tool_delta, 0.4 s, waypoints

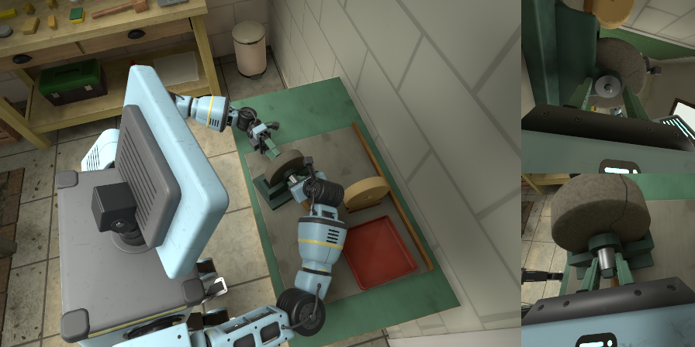R 59 947 490, -36 74 57, 85 0 53, 27. L 0 943 583, 53 0 -85, 0 -100 0, 56. Base. Camera 1922, -5 87 48, 100 6 0

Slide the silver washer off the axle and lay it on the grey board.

R500500500500500500474 L500500500500500500483 B500500500
